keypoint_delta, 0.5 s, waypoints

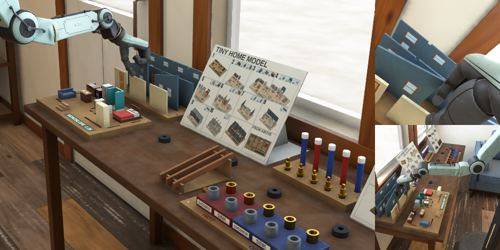R -179 605 2157, 12 99 8, 79 -15 60, 7, tips 19 38 149, 21 74 150, 8 52 90, -13 48 80. Base. Camera 721, 1 36 93, 100 -2 0

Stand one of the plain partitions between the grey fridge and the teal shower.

R500508504499500499507498503t500500500i500500500m500500499r500500500
